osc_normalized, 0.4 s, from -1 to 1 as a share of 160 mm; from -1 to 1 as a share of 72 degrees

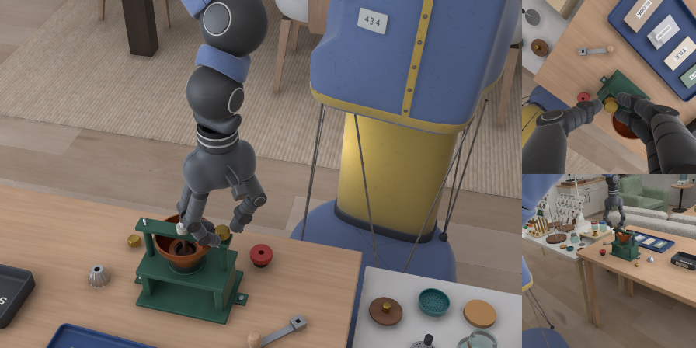R 725 -119 186, 0 0 -100, 73 -68 0, 22, tips 0 -23 176, 15 21 178, -15 22 178. Camera 1332 227 925, -68 -31 -67, -41 91 0

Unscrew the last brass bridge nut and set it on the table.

[0.014, 0.005, -0.001, 0.003, 0.001, -0.587, 0.68, 0.000, -0.006, 0.000, 0.000, 0.007, 0.001, 0.000, 0.010, 0.001]
